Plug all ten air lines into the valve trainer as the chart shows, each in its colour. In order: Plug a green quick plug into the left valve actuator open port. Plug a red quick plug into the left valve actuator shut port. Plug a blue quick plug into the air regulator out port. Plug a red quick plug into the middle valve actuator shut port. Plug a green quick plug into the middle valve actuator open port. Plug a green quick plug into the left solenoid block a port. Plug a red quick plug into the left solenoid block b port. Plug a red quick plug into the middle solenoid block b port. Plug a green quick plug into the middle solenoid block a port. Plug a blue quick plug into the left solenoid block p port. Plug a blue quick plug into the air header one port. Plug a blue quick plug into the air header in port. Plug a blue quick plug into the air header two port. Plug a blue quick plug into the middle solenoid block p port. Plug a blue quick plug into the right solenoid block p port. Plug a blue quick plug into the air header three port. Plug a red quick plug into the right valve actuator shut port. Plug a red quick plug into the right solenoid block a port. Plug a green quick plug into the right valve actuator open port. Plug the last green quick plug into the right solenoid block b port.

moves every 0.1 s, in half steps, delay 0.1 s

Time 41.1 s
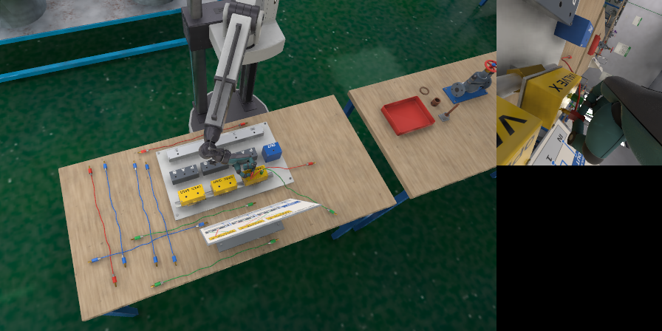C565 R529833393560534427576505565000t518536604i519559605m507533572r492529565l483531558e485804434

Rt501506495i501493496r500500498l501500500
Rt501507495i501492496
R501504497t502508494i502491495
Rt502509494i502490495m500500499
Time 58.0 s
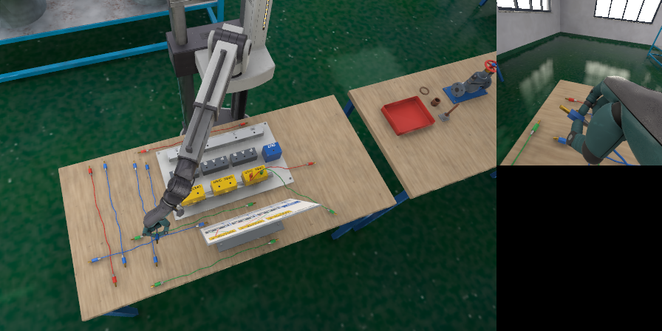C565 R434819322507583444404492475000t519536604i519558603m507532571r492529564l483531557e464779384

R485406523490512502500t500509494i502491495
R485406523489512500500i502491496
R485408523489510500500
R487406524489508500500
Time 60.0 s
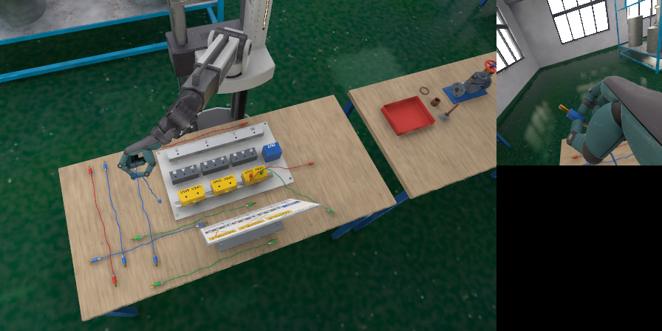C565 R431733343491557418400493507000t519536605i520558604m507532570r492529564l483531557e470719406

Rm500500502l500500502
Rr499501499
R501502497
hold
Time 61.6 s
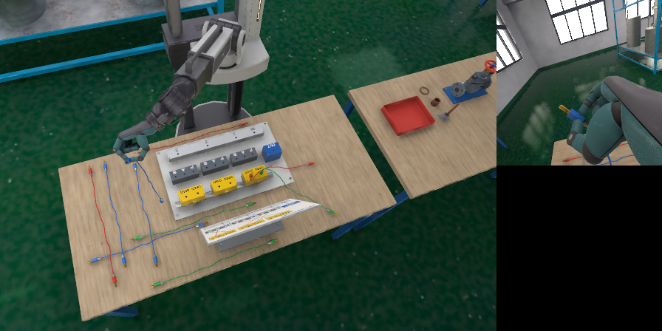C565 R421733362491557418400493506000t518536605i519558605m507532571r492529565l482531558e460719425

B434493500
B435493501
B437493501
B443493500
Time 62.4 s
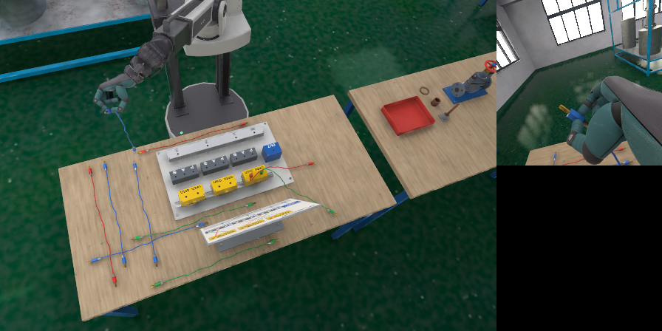C565 R401733402491557418400493506000t518536605i519558605m507532571r492529565l482531558e441719464

hold
hold
hold
hold
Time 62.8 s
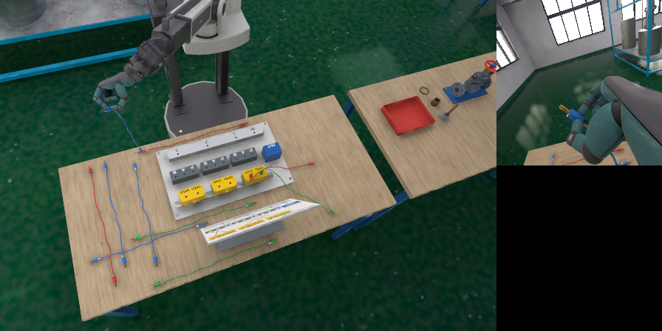C565 R401733402491557418400493506000t518536605i519558605m507532571r492529565l482531558e440719466

R500500500
hold
R503498497
R505480502497502499500
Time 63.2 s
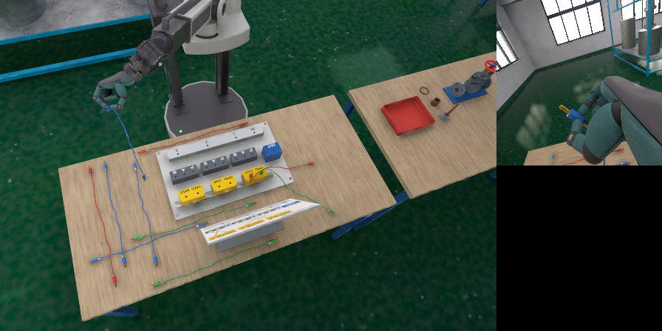C565 R401733402491557418400493506000t518536605i519558605m507532571r492529565l482531558e440719466

R510456509493502498500
R514438516490502497500
R519428519490504497500
R519426517490504497500
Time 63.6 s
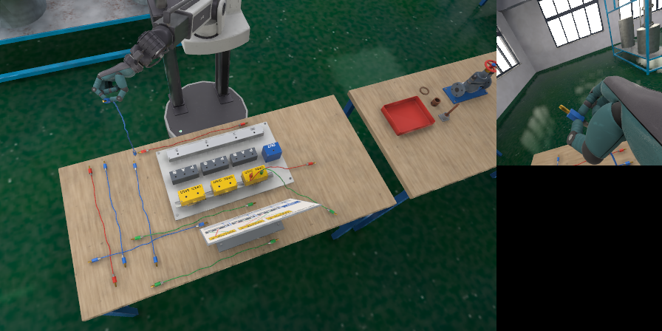C565 R404721405490552415400495509000t518536605i519558605m507532571r492529565l482531558e442711469

R517426517490504497500
R511434517490502497500m500500501r500500499
R504448518491502499500
R500468513494502500500l501500502
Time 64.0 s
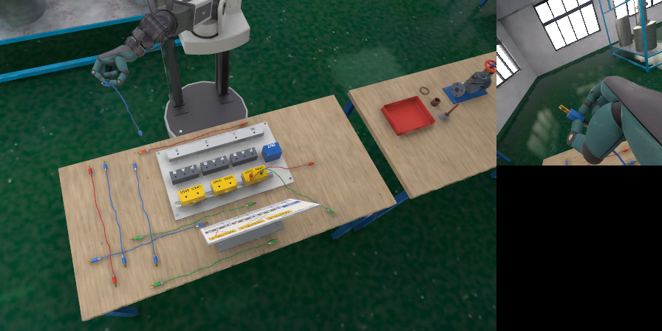C565 R406707409489547412401498511000t518536605i519558605m507532572r492529565l482531558e445701473

R499488504
hold
hold
hold
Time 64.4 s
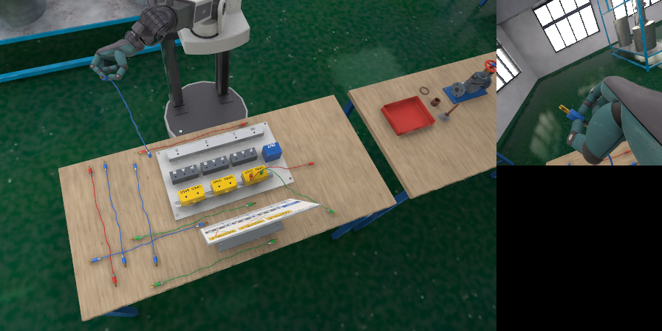C565 R406706410489545412401498512000t518536605i519558605m507532572r492529565l483531558e445700473

hold
hold
hold
hold
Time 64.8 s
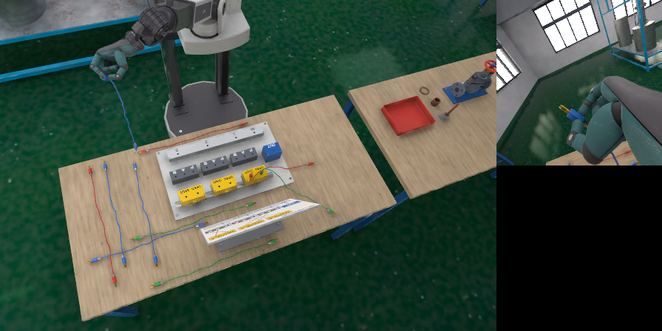C565 R406706410489545412401498512000t518536605i519558605m507532572r492529565l483531558e445700473

hold
hold
hold
hold
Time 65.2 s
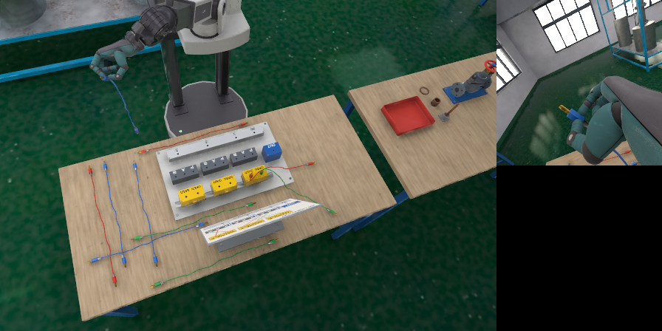C565 R406706410489545412401498512000t518536605i519558605m507532572r492529565l483531558e445700473

hold
hold
hold
hold
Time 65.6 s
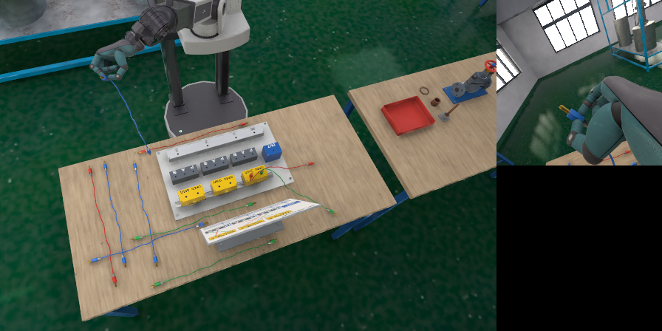C565 R406706410489545412401498512000t518536605i519558605m507532572r492529565l483531558e445700473

hold
hold
hold
hold
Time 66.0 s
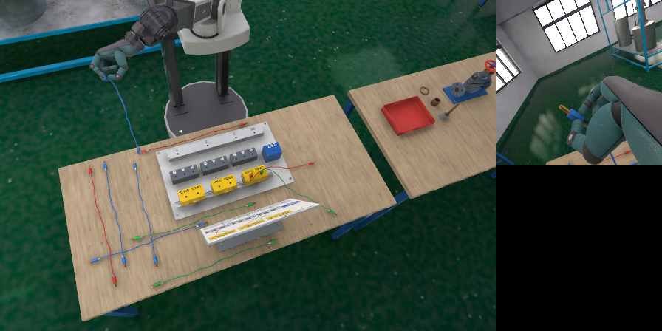C565 R406706410489545412401498512000t518536605i519558605m507532572r492529565l483531558e445700473

hold
hold
hold
hold
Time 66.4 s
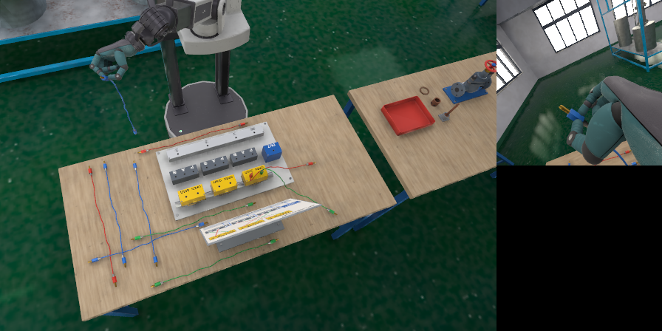C565 R406706410489545412401498512000t518536605i519558605m507532572r492529565l483531558e445700473

hold
hold
hold
hold
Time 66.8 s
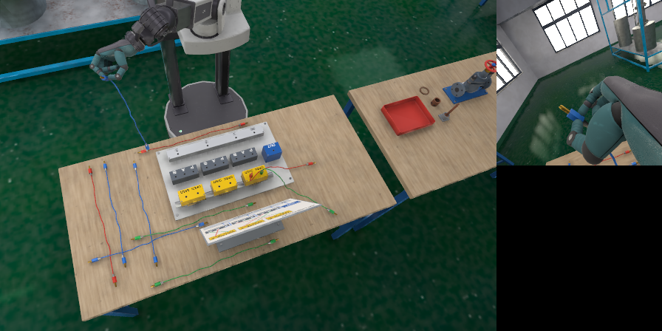C565 R406706410489545412401498512000t518536605i519558605m507532572r492529565l483531558e445700473

hold
R512486487498498501500
R528474473498494501500
R551472458498490501500
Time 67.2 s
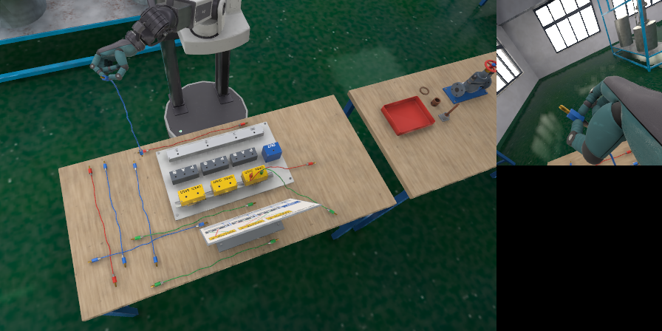C565 R408703408490545411401497510000t518536605i519558605m507532572r492529565l483531558e446698472

R571476449498486501500
R586480444498484501500l501500501
R594486443500482500500t501506495i501495497l501500500
R599490445502482499500t501507495i501494497m500500499r500500498
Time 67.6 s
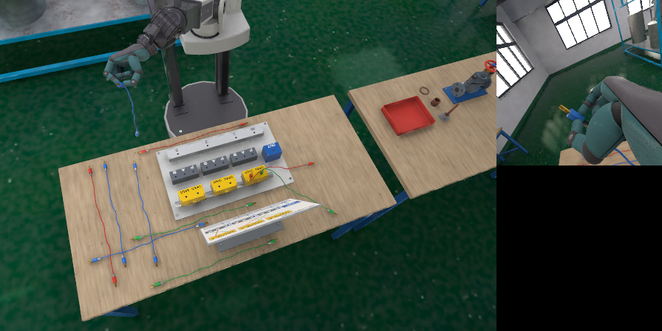C565 R425699397499544410400497499000t518536605i519558605m507532572r492529565l483531558e456694464

R601492449502482499500t501508494i501493496m500500498
R602494453500480500500l501500500
R603496456500480500500t501510493i502492496
R603498463500482500500l501500500
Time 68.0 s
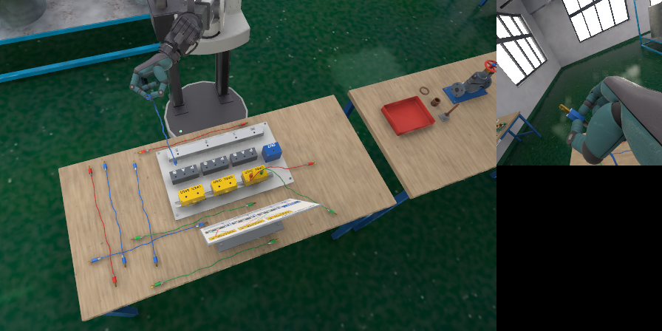C565 R447698387511545411401497486000t519536604i519558604m507532570r492529565l483531557e469692458

R605498466500482500500
R607498472500480500500
R608498476502480499500
R608498480502482499500
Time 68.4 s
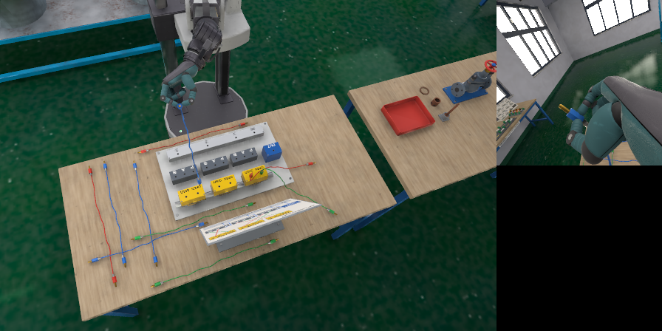C565 R470697380522545414404497473000t519536605i520558604m507532570r492529564l483531557e483691454

R609500484500482500500
R609500490500480500500
R611500494500480500500t500509493
R611502501500482500500t500508494i500494497
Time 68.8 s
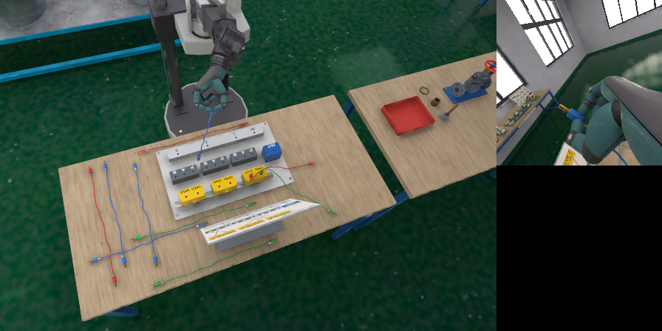C565 R493697378533546417408497461000t519536605i520558604m507532570r492529564l483531557e498691453

R608502506500482500500t500507494m500500499
R608502510502480499500t500506495i500495498
R607502515502480499500t500507494
R607502519500482500500t501508494i501494497
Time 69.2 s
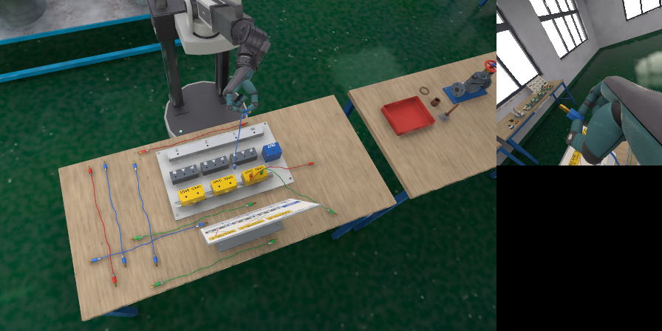C565 R517698380544546423414497450000t519536605i519558604m507532570r492529564l483531557e512691455

R606502523499482498500t500509493i501493496
R606504528499480498500t500510493i501492496
R603504533500480500500t500509493i501493497
R599502539500482500500t501510492i502492496
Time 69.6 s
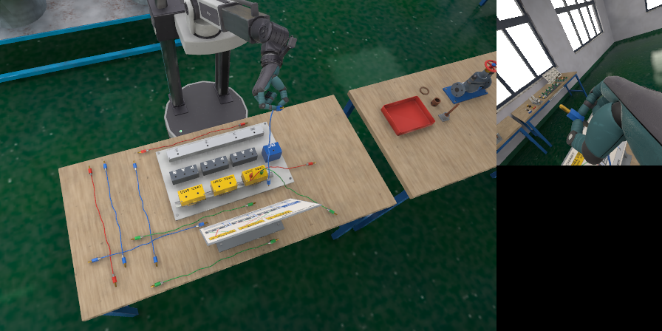C565 R540698387553546429421497439000t518536605i519558604m507532569r492529564l483531557e526691461

R598502541500482500500t501509493i501493497
R597504546499482498500t501508494i501494498
R597504550499480498500t500507495i500495498
R594502553500480500500t500506495
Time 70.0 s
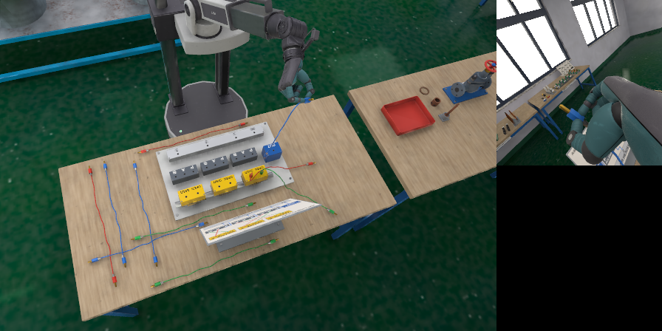C565 R562699397562545436429497429000t519536604i519558605m507532569r492529564l483531557e538692468

R591502557500482500500t500507495i501494497
R587504560499482498500i501493496
R586504562499480498500i501494497
R584504568500480500500t501506495i501495497
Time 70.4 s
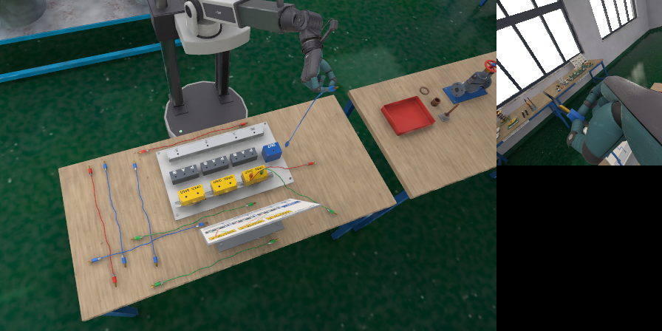C565 R581700410570544444439496421000t518536605i519558604m507532569r492529564l483531557e549693478

R582504568500482500500t501507495
R579504572502482499500i501494497
R577506572502482499500
R574506575499482498500t500508494
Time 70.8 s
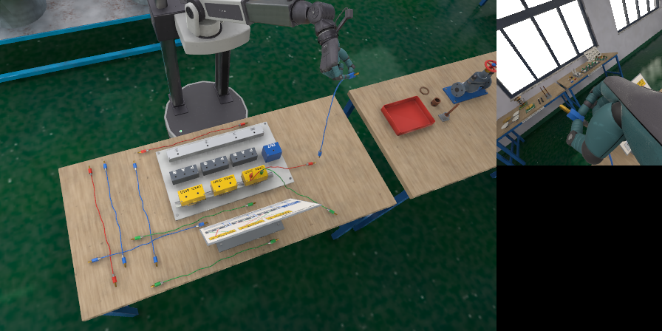C565 R599701425576545453450497414000t519536604i519558604m507532569r492529564l483531557e559694489

R573506578499480498500t500507495
R572504581500480500500t500508494
R569506579500482500500i502493497
R567508580502482499500t501509493i502492496
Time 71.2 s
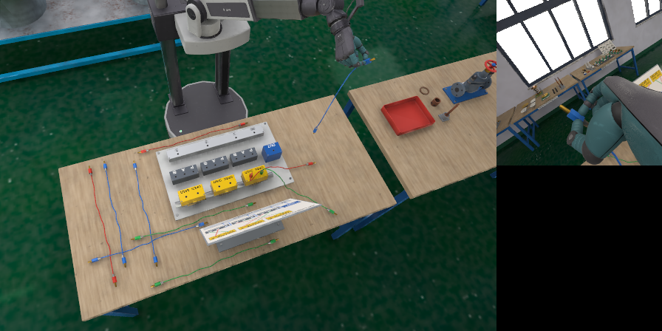C565 R615702443582544463461496408000t518536604i519558604m507532569r492529564l483531557e567696502

R568508582502480499500t501510493
R566508583500480500500t501509493
R565510579501482502500t500510493
R560514568503486501500t500509493i500493496
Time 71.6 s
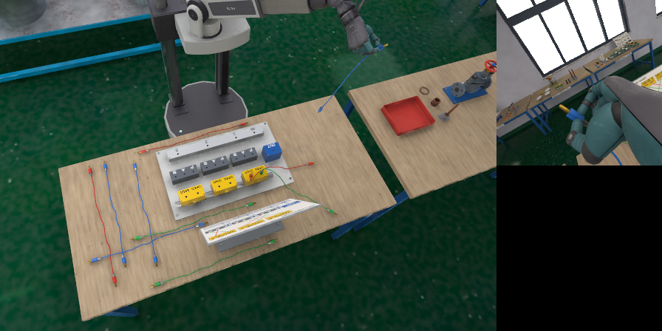C565 R630704461586545474473496404000t519536604i520558604m507532569r492529564l483531557e575698513

R552514549503488501500i500492496
R531508527i501493497
R511502507t501508494i501494497
Rt500504496i500496498
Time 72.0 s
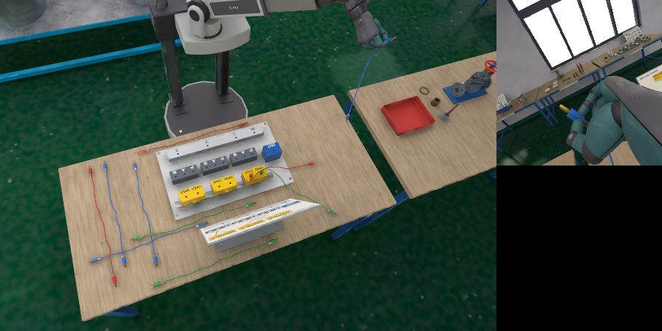C565 R638706469587545479478497402000t519536604i519558604m507532569r492529564l483531557e580699518

Ri500496498m500500502
R497500497500498500500l501500501
Rl501500502
hold
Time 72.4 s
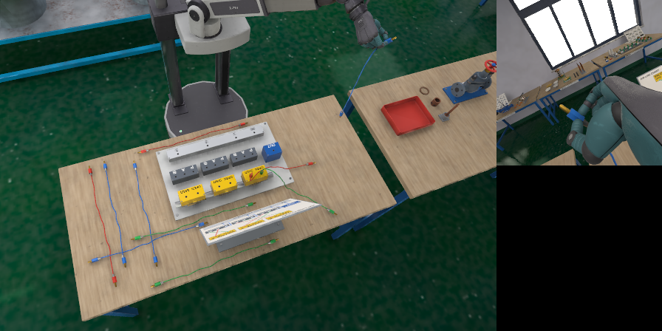C565 R638706469587545480479497402000t518536604i519559604m507532571r492529564l483531557e579699518

R499500496
hold
Rm500501501r499500500
hold
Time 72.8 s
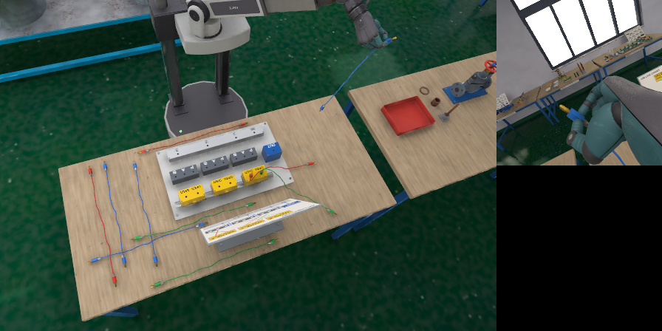C565 R638706469587545480479497402000t518536604i519559605m507532571r492529565l483531558e579699517

hold
hold
hold
hold
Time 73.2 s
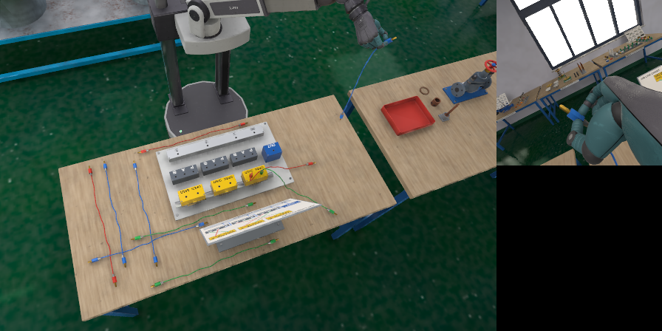C565 R638706469587545480479497402000t518536604i519559605m507533572r492529566l483531558e579699517

hold
hold
hold
hold
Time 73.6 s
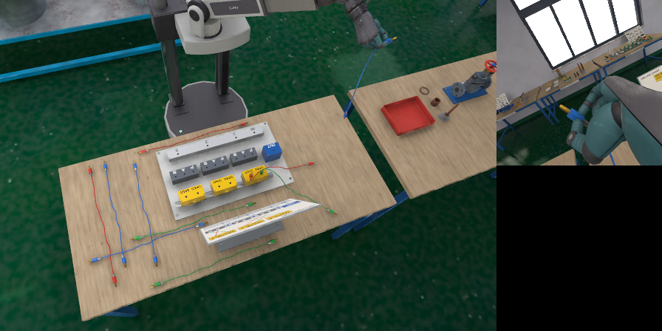C565 R638706469587545480479497402000t518536604i519559605m507533572r492529566l483531558e579699517

hold
hold
hold
hold
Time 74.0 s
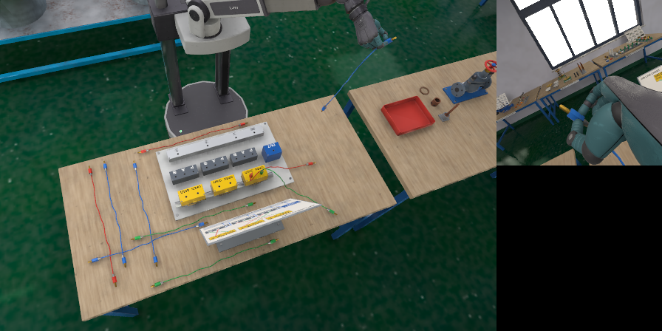C565 R638706469587545480479497402000t518536604i519559605m507533572r492529566l483531558e579699517

hold
hold
hold
hold
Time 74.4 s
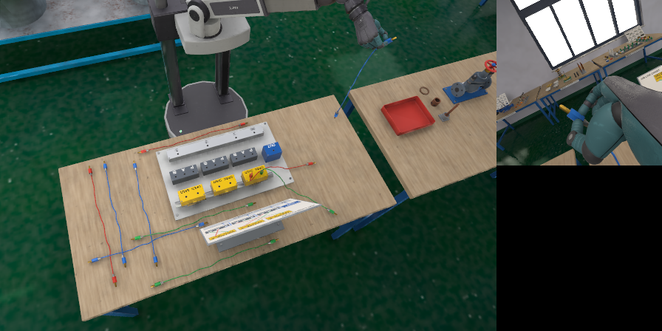C565 R638706469587545480479497402000t518536604i519559605m507533572r492529566l483531558e579699517

hold
hold
hold
hold
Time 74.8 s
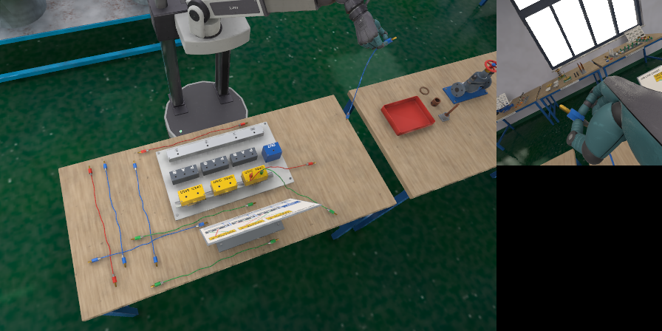C565 R638706469587545480479497402000t518536604i519559605m507533572r492529566l483531558e579699517

hold
hold
hold
R494512494503510501500
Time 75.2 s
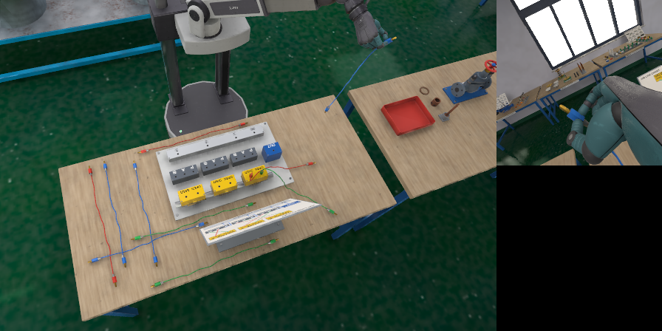C565 R638706469587545480479497402000t518536604i519559605m507533572r492529566l483531558e579699517

R491528493503520503500
R492556495504532505500t500505496i501495498r500500498
R492580495504540505500t500506496i501494497
R492594495506544506500i501493496m500500499l501500500
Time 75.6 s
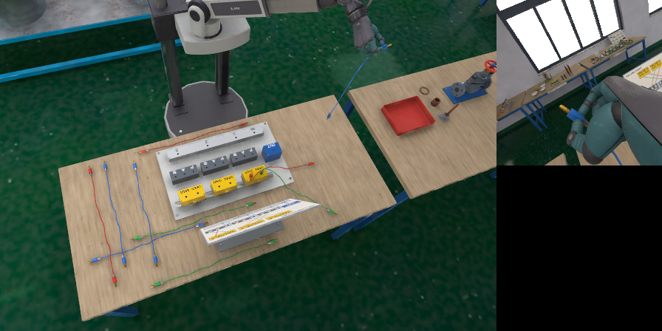C565 R636717467580548464460499409000t518536604i519559605m507533572r492529565l483531558e585707522

R492598495506546506500t501508495i502492496r500500498l500500499
R492600495506546506500t501509494m500500498
R494602494505546507500t501510493i502491495
R493602492505546509500
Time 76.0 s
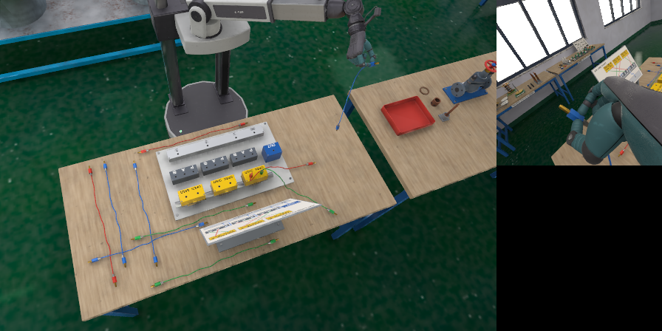C565 R634738466563553443433500426000t519536604i520558604m507533570r492529564l482531557e598722526

R495602493507544508500l501500500
R495602493506542506500i501492496r500500499
R495602491506542506500
R495602491506540506500
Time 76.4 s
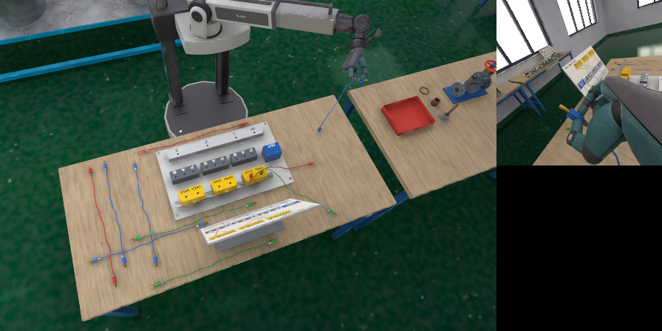C565 R632760464540558429414499450000t519536604i520558604m507533570r492529564l483531557e612738525

R495600493506538506500
R495588493506532504500
R495572493505524502500
R496542495
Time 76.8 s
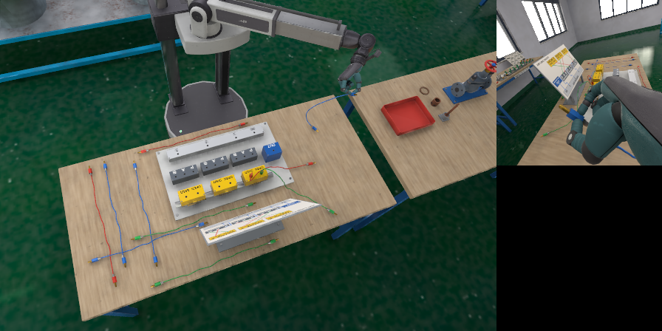C565 R631779463522561424404497471000t519536604i520558604m507533570r492529564l483531557e622753522

R497514497503504501500
Rt500507494i499494497r499500499
Rt500504496i499496498
Rm500500501l501500501
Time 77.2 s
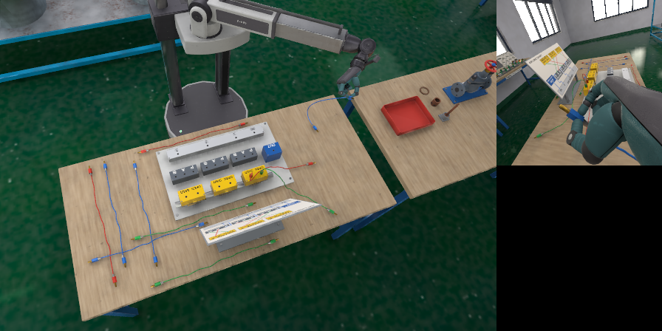C565 R630780463520561424404497472000t519536604i519558604m507533570r492529564l483531557e623755521

Rl501500502
R497498499m500500502r500501500
hold
R497498499
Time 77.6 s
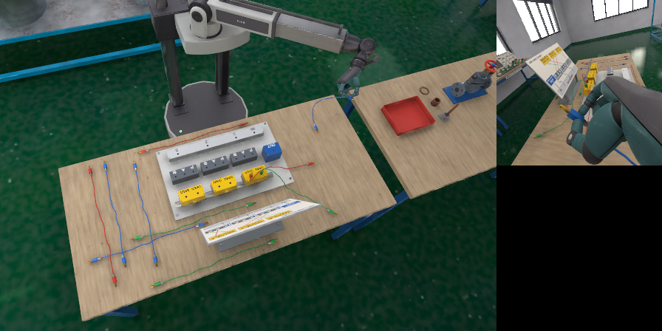C565 R630780463520562424404497472000t519536604i519558604m507533572r492529565l483531558e623754521

hold
hold
R487498488503496508500
R477498477505490515500
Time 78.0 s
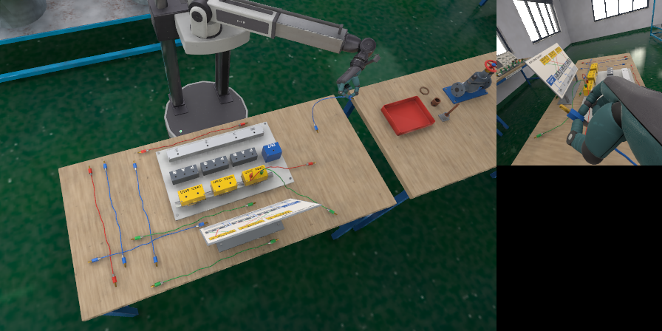C565 R629780463520562424404495471000t519536604i519558604m507533572r492529565l483531558e622754521

R468510465507484525500
R462524460510480535500
R460536459514476540500
R458538460515476541500t500505496i501495498
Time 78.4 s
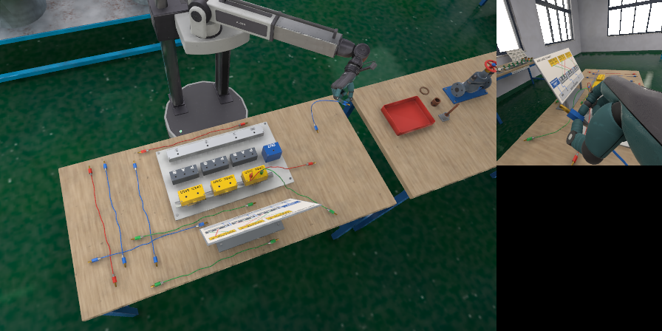C565 R622785456514572432413477457000t519536604i519558604m507533572r492529565l483531558e615758515

R454542461514476544500t500506495i501494497m500500499
R454542466514478544500t500507495i501493497r499500498l501500500
R452542468514478544500t500508494m500500498
R453544470516478543500t501509493i502492496
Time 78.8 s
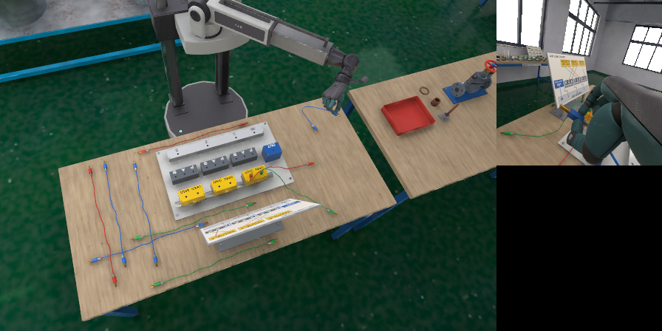C565 R612794449500581442432457441000t518536604i519558604m507533571r492529565l483530557e606766509

R451542471516478543500t501510493i502491496
R451542471516480543500r500500498l501500500
R450542473516480543500
R449542476516480543500
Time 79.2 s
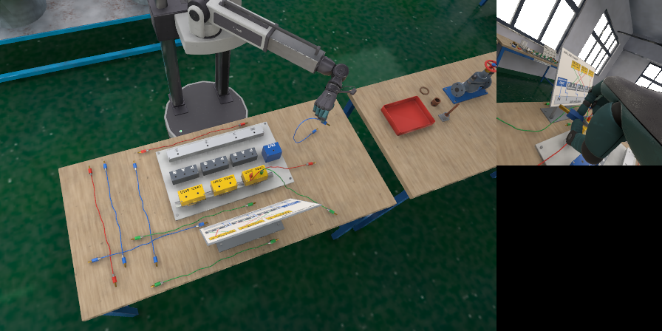C565 R601803444482585450458447426000t519536605i520558604m507533570r492529564l483530557e598774504

R448540478514480544500
R447540477514480544500
R446540479516480545500
R444538480516482545500
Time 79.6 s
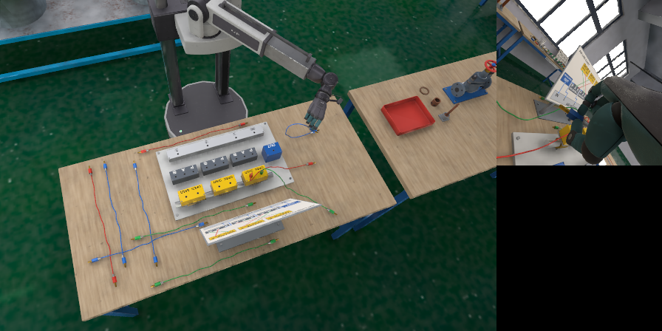C565 R589812440461581455487447416000t519536605i520558604m507533570r492529564l483530557e589782501

R445538484516482545500
R445538484516482543500
R445536484516482543500
R446536485516482545500
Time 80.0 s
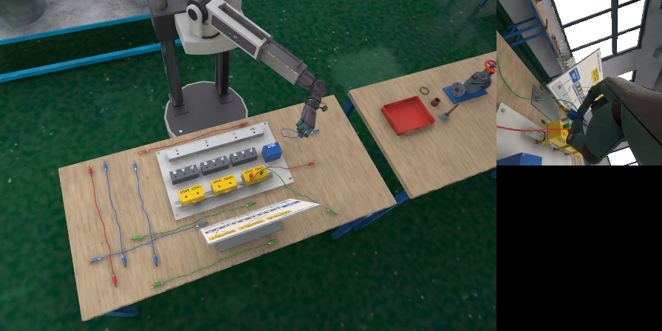C565 R577819437442570458515458410000t519536605i520558604m507533570r492529564l483530557e580789499

R447536487516482545500
R445538488516482545500
R445536488518482544500t500509493i500493496
R447538489517484543500t500506495i500496498
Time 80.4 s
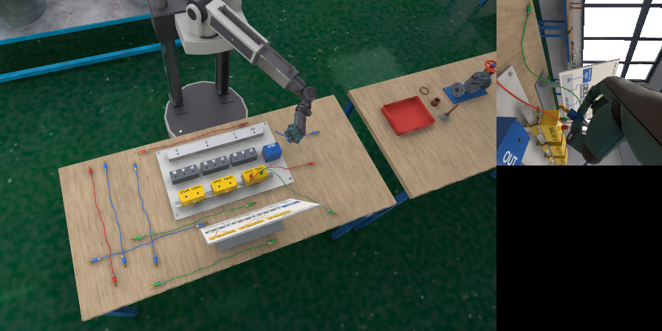C565 R565827435427553457538478410000t519536605i520558604m507533570r492529564l483530557e571797497

R450536492515484541500t500505496
R455538493515486537500m500500501r499500500l501501501
R464536496513490529500m500500502l501501502
R473534497510494522500i500496498
